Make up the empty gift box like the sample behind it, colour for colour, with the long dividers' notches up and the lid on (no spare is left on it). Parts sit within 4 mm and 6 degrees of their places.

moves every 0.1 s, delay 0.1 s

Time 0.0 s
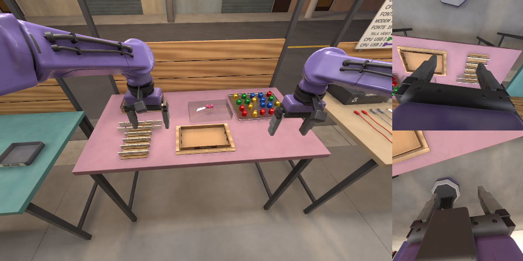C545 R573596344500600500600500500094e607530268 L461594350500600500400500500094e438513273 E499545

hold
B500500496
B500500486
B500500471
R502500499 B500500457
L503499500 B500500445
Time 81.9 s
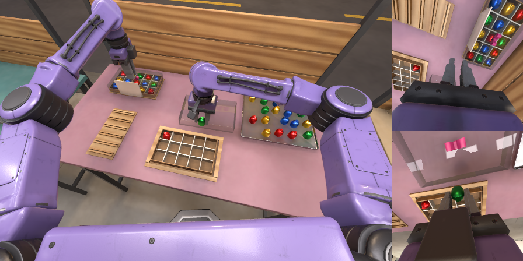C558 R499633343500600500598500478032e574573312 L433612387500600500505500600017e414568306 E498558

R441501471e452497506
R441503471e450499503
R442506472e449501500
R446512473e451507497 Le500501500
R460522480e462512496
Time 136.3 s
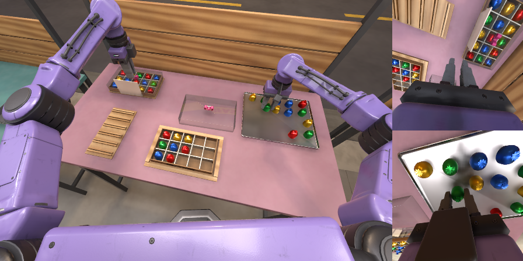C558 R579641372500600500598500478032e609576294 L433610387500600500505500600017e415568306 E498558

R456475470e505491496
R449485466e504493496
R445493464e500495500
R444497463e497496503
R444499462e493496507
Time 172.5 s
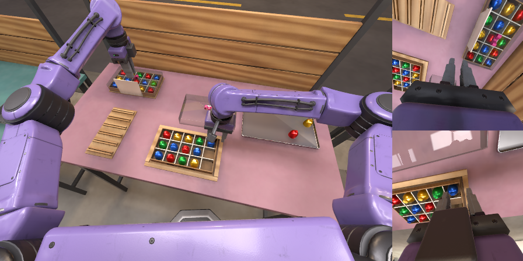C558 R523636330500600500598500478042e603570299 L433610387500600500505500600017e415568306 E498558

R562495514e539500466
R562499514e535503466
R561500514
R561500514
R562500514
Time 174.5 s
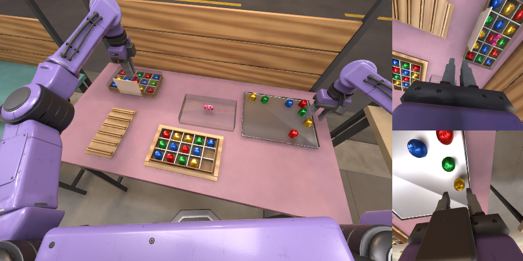C558 R623639353500600499598500478042e626573270 L433610387500600500505500600017e415568306 E498558

hold
R499500500
hold
hold
hold
R500510500
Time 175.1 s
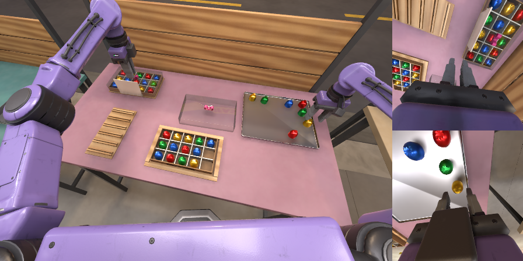C558 R623640353500600500598500478042e626574270 L433610387500600500505500600017e415569306 E498558

R500519501
R500524501
R500519501
R500512500
hold
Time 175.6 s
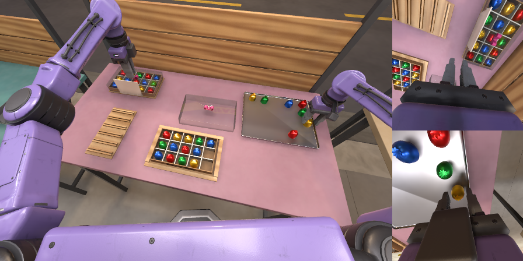C558 R623647353500600499598500478042e625575271 L433610387500600500505500600017e415569306 E498558

hold
hold
R500500500500500500485
hold
hold
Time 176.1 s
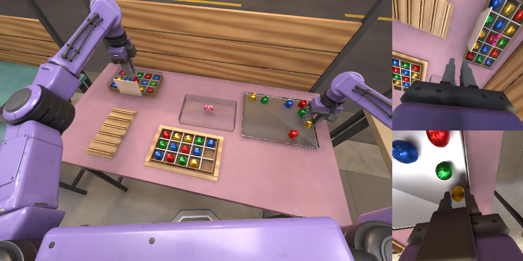C558 R623648353500600500598500478032e625575271 L433610387500600500505500600017e415569306 E498558

hold
hold
R500499500500500500494
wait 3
R500487500
R497473499
R485462495
R470461489
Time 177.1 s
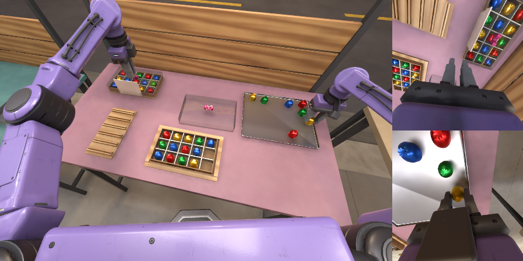C558 R622640353500600500598500478032e626573270 L433610387500600500505500600017e415569306 E498558

R453470484
R443480480
R437491478
R436496478e501501500
R435499478e499501504
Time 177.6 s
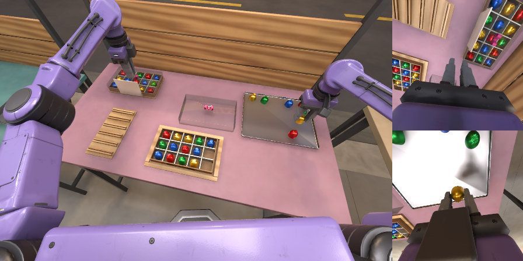C558 R598631345501600500598499478032e627571267 L433610387500600500505500600017e415569306 E498558

R435500478e497501509
R434500478e495499513
R434500478e493500518
R435500478
R435500478
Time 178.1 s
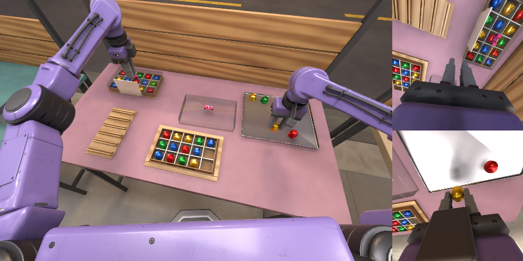C558 R569631336501600500598499478032e624571273 L433610387500600500505500600017e415569306 E498558

R435500478
R435500478e479497533
R436500478e475498535
R436500477e471497536
R436501478e465497538
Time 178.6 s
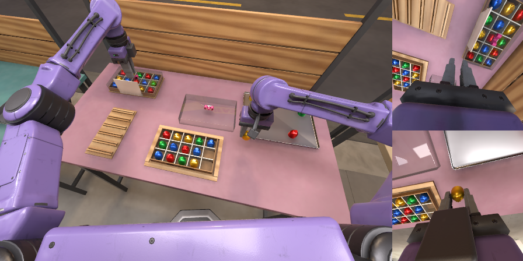C558 R540631326501600500598499478032e614569288 L433610387500600500505500600017e415568306 E498558

R436503478e460496538
R436506479e456500537
R440512480e455502533
R454522485e463510524 Le500500500
R471531490e476516514 Le500500500
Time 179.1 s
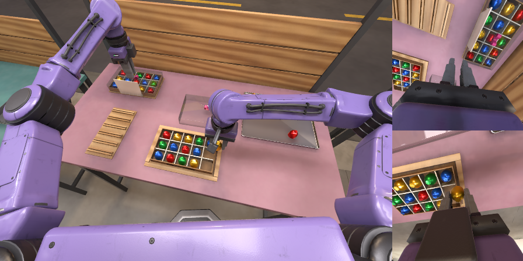C558 R514636317501600499598499478032e596569304 L433610387500600500505500600017e415569306 E498558

R487531496e490518506
R496525498e495516502
R500515500
hold
hold
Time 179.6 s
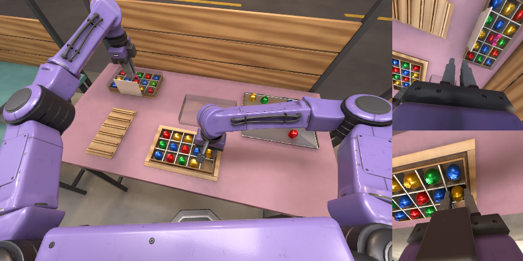C558 R510645316500600499598500478032e592575305 L433610387500600500505500600017e415569306 E498558

hold
hold
R501500500500500500510
R501500500500500500506
R501498500
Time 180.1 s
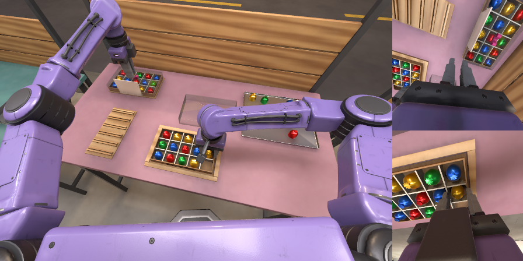C558 R510645316500600500598500478037e592575305 L433610387500600500505500600017e415569306 E498558

R502487500
R507476502500500500504
R524471506e523484487
R542475511e539490476
R556483514e547496467
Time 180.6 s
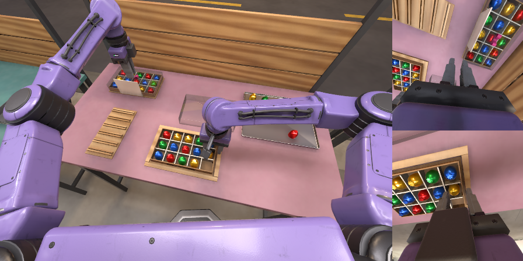C558 R518637318500600500598500478042e600571301 L433610387500600500505500600017e415569306 E498558

R562491516500500500500e547499462
R564496517e544502459
R563498517e538503459
R563499516e533503459
R564500516e528503460
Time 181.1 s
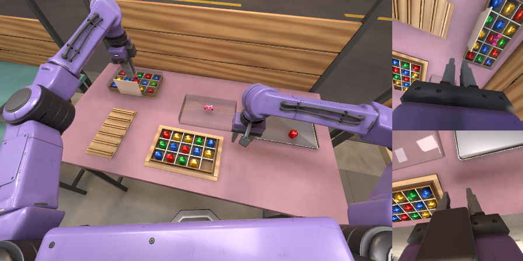C558 R545634325499600500598501478042e618571283 L433610387500600500505500600017e415569306 E498558

R565501516
R564501516
R564500516
R563500516
R563502516
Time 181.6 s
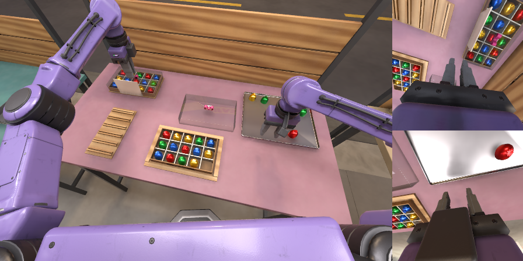C558 R574634332499600500598501478042e627571267 L433610387500600500505500600017e415568306 E498558

R562503516
R559506516
R553509514
R539512510
R525513506
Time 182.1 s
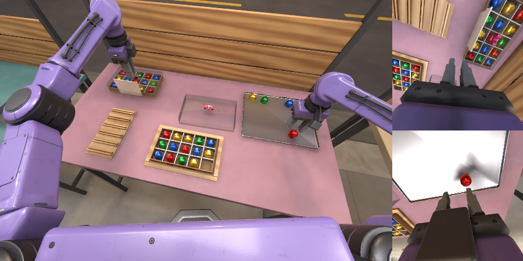C558 R598637339499600500598501478042e629572261 L433610387500600500505500600017e415568306 E498558

R512509503
hold
hold
hold
R500510500
R501520500
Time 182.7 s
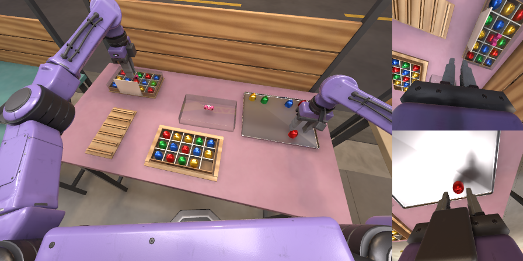C558 R602639339500600500598500478042e629572261 L433610387500600500505500600017e415568306 E498558

R502524500
R501520500
R500511500
R500505499
hold
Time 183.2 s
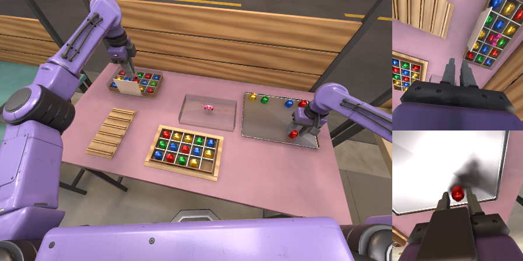C558 R602647339500600500598500478042e629573262 L433610387500600500505500600017e415568306 E498558

hold
hold
R500500500500500500485
hold
hold
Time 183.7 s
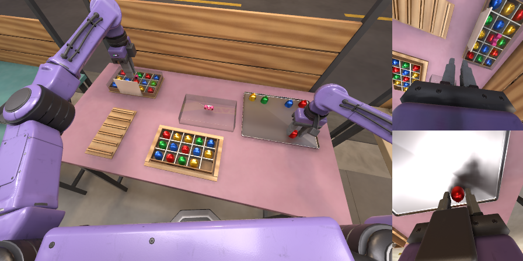C558 R602648339500600500598500478032e629573262 L433610387500600500505500600017e415568306 E498558

hold
hold
R500499500500500500494
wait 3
R500488500
R497475499
R487464495
R473461490
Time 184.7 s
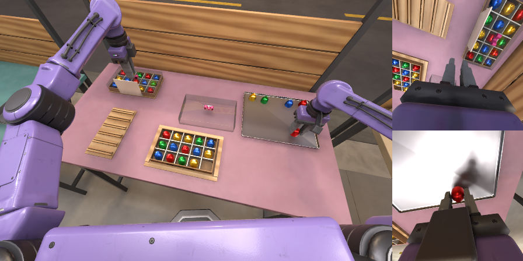C558 R601641339500600500598500478032e629572261 L433610387500600500505500600017e415568306 E498558

R458469484
R447479480e498500505 Le499500500
R441490478
R439495477
R439498477
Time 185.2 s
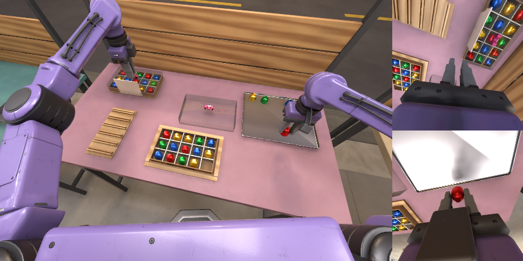C558 R579631331501600500598500478032e628571263 L433610387500600500505500600017e415568306 E498558

R439499477
R439500477e488499529
R439500477e485500533
R439500477e482499535
R439500477e475497540
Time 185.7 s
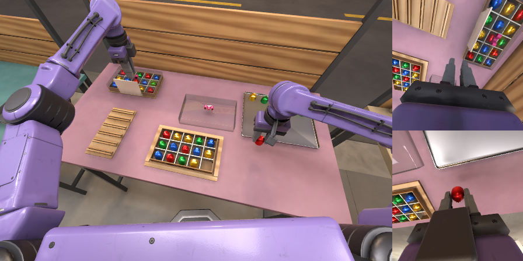C558 R552632321501600500598499478032e622571277 L433610387500600500505500600017e415568306 E498558

R439500477e472496541
R439500477e466497543
R440501477
R440503477
R441508477e451500539
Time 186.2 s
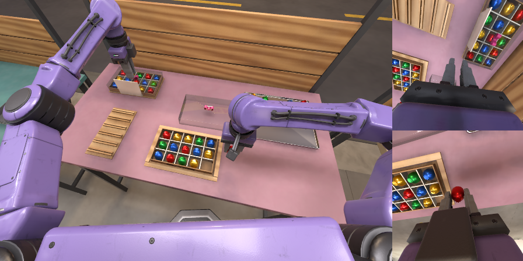C558 R525632311501600500598499478032e606569296 L433611387500600500505500600017e415569306 E498558

R444513479e451504534
R458522484e461513525
R475530491
R490530496
R498525499
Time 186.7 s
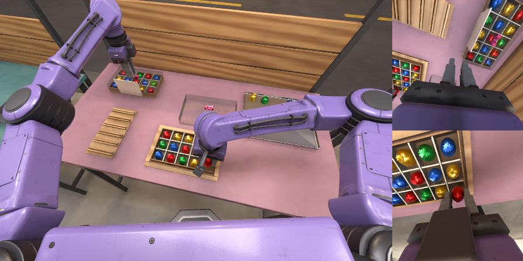C558 R508642304501600500598499478032e591573306 L433610387500600500505500600017e415569306 E498558

R501514500
hold
hold
hold
R500500500
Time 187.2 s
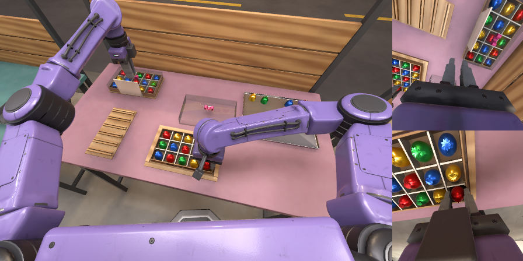C558 R508645304500600500598500478032e591575306 L433610387500600500505500600017e415569306 E498558

R500500500500500500510
R500500500500500500506
hold
hold
R500498500
R500487501e500494500
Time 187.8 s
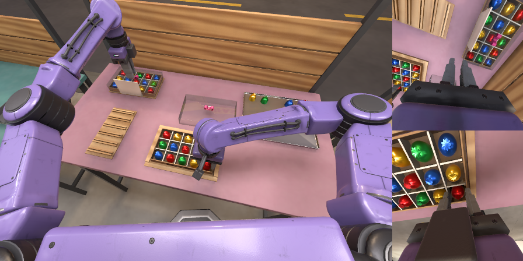C558 R508645304500600500598500478038e591575306 L433610387500600500505500600017e415569306 E498558

R500475504500500500525e502487500
R501465518e504482498
R502464534e504482498
R503472550500499500500e502489499
R504481558e497495501
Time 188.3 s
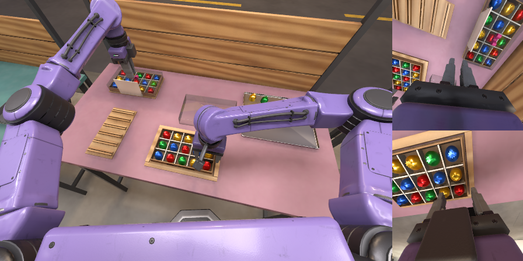C558 R508633312500600500598500478063e592569306 L433610387500600500505500600017e415569307 E498558

R504490562e494500503
R504495563e490505505
R504498564e487506506
R505500564501499500500e482508508
R505503564e478508509
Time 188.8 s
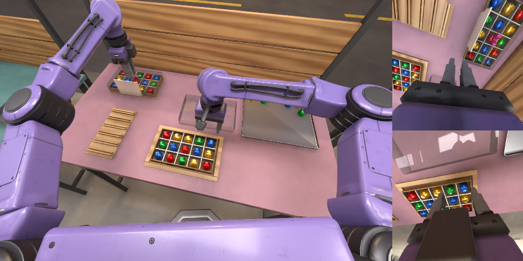C558 R510629340500600499598500479063e587570308 L433610387500600500505500600017e415569306 E498558

R504505562501499500500e476509508
R504507556501499500500e473508509
R503509548e473510508
R502512534
R501513522
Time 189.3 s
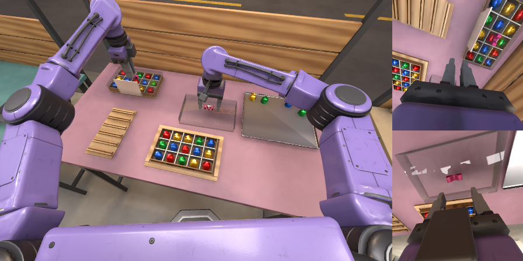C558 R512631365500600499598500481063e576573311 L433610387500600500505500600017e415568306 E498558

R501510511
hold
hold
hold
R500508499
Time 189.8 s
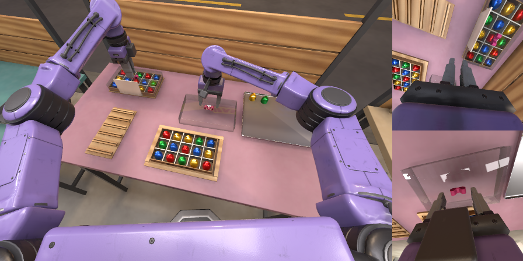C558 R512635369500600500598500481063e574575312 L433610387500600500505500600017e415568306 E498558

R500516499
R500519499
R500516499
R500509499
R500504500
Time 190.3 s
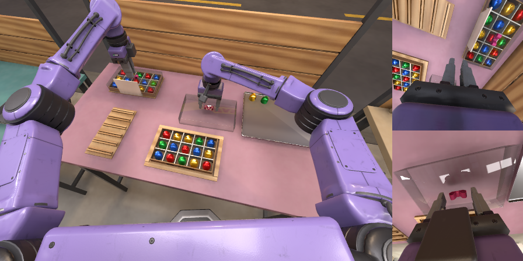C558 R512641368500600500598500481063e574577312 L433610387500600500505500600017e415568306 E498558

hold
hold
hold
R500500500500499500460
R500500500500499500460
R500500500500500500460
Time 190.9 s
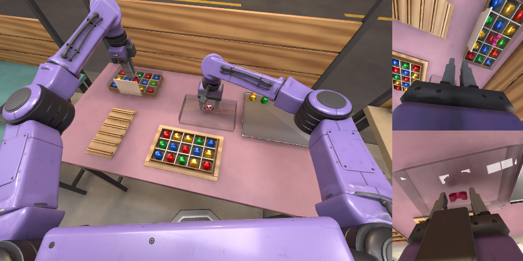C558 R512641369500600500598500481039e574577312 L433610387500600500505500600017e415568306 E498558

R500500499500500500490
R500499499500500500490
R500499500500500500490
hold
R500500500
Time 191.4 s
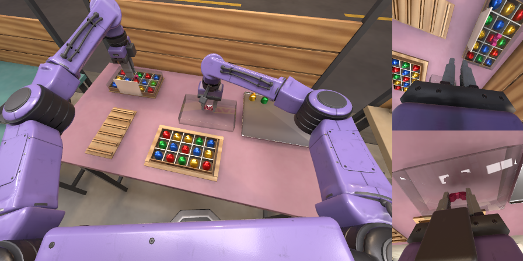C558 R512641369500600500598500481039e573577312 L433610387500600500505500600017e415568306 E498558

hold
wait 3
R501487500e503497499
R500474499e504491499
R496461492e506483499
R491458482e506479500
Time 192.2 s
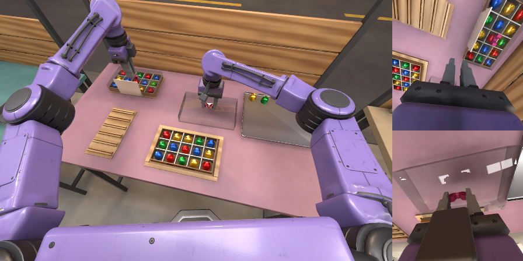C558 R512634368500600500598500481039e575575311 L433610387500600500505500600017e415568306 E498558

R483466467501500500500e509479498
R477478455501501500500e508483498
R473490447e506488498
R472496444500501500500e502491499
R472499443e498491500
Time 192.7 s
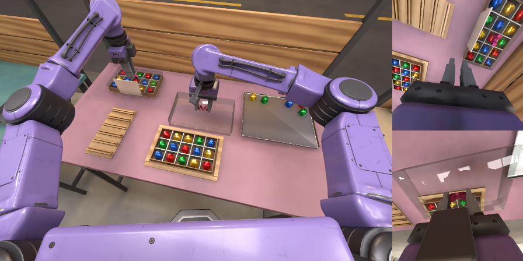C558 R502624349500600502598501480039e578567311 L433610387500600500505500600017e415568306 E498558

R472501443500501501500e495494501
R472503444500501501500e490494502
R473506446500501501500e486497503
R477511454500501500500
R482515465
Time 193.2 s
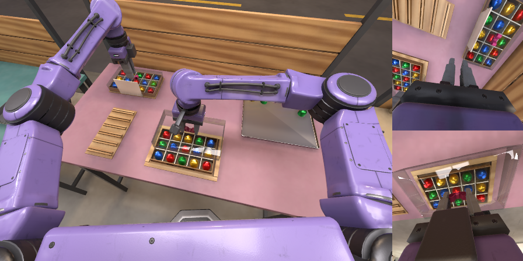C558 R491627326499600503598502479039e574566312 L433610387500600500505500600017e415569306 E498558

R489518479500501501500
R495516490
R499510497
R500505499500500500500
hold
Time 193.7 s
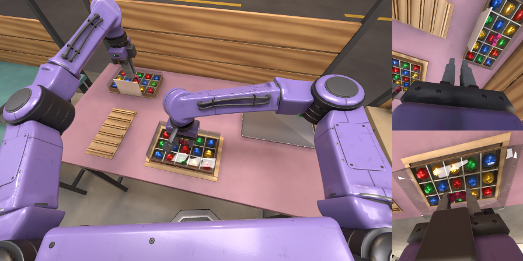C558 R488633320498600503597502478039e572567312 L433611387500600500505500600017e415569306 E498558

R500500500
hold
hold
hold
R501503500e502507500
R501505500e502507500
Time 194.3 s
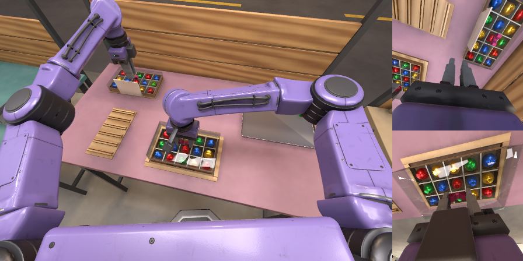C558 R488633320499600503597502478039e572568312 L433610387500600500505500600017e415569306 E498558

R500506502
R498503504
R498504503
R498505502499499500500
R499508501498500499500
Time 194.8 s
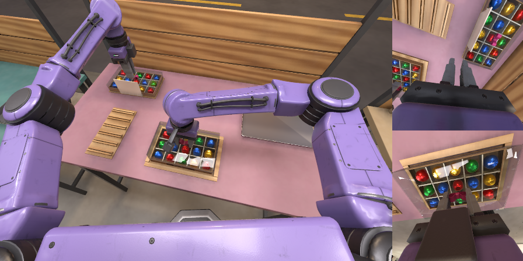C558 R487635321499600503598502478039e571570312 L433610387500600500505500600017e415569306 E498558

R500511501497500499500
R501512500
R500512500
R500510500
R500507499e499508500
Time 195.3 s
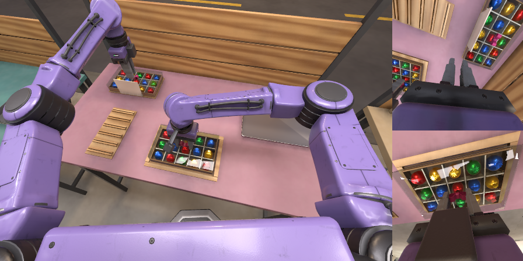C558 R487640322500600500598500478039e570572313 L433610387500600500505500600017e415569306 E498558

R500504499
hold
R500501500500500500500
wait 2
R500501500500500500523
hold
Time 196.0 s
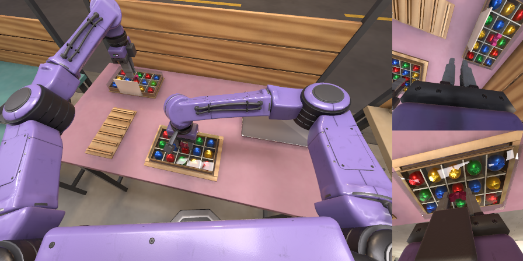C558 R487640321500600500598500478041e570573313 L433610387500600500505500600017e415568306 E498558

hold
hold
R500498500
R500486500
R501472501
R503455501e506473498
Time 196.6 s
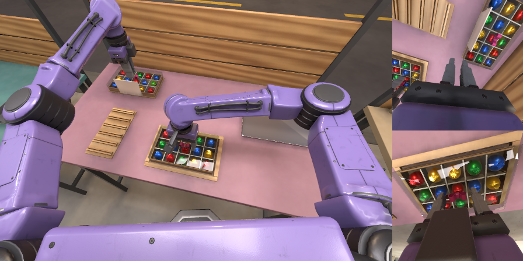C558 R487638321500600500598500478062e570570312 L433610387500600500505500600017e415568306 E498558

R508445501e510468496
R518442503e519468493
R530446506e528472490
R544461509e541482486
R554477511e547492483
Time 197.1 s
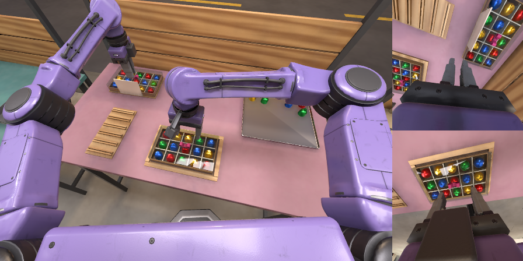C558 R495615323500600500598501478062e580558309 L433610387500600500505500600017e415568306 E498558

R556490511e548500481
R551497510e543504481
R540500508e532504484
R529500505e522504488
R516500503
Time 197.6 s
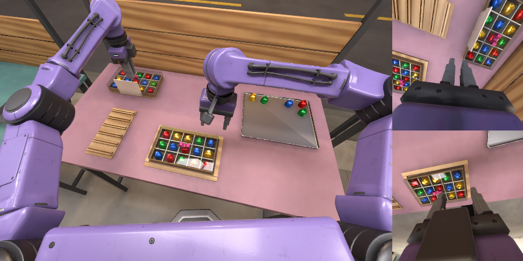C558 R516611327499600500598501478062e597559302 L433610387500600500505500600017e415569306 E498558

R507500501
hold
hold
hold
hold
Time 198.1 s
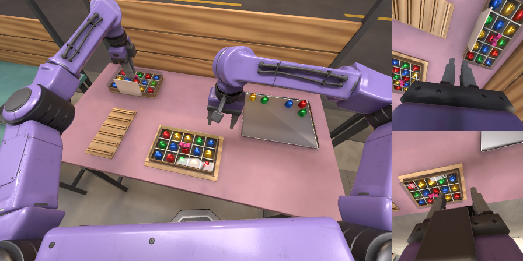C558 R519611328500600500598500478062e598559301 L433610387500600500505500600017e415568306 E498558

hold
hold
hold
hold
hold
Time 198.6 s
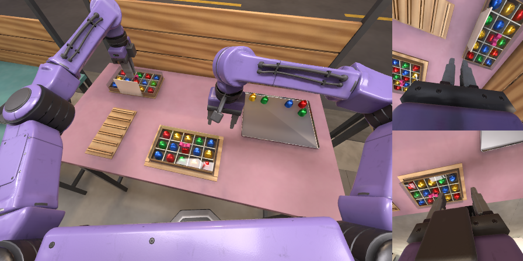C558 R519611328500600500598500478062e598559301 L433610387500600500505500600017e415568306 E498558

done
